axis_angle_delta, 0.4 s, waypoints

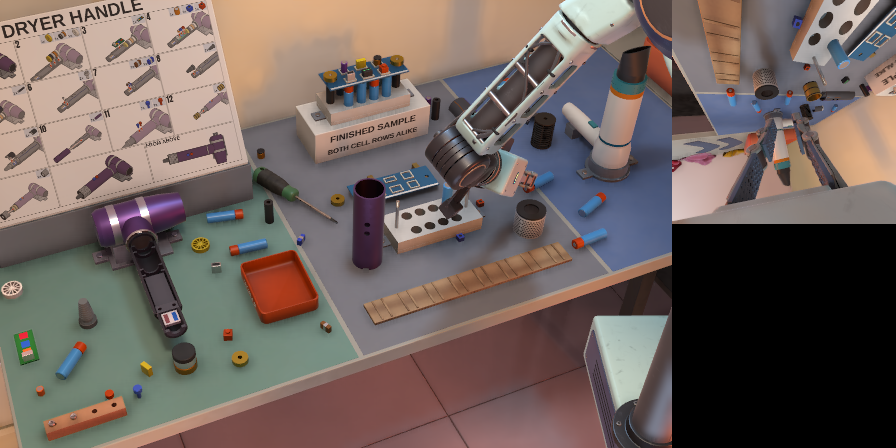R 471 199 135, 62 -46 -63, 59 80 0, 29. Base. Camera -702 495 1125, 73 0 -68, 0 -100 0

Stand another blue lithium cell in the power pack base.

position: -2.7 -9.2 -2.2; rotation: 0.14 0.16 -0.98 16.9
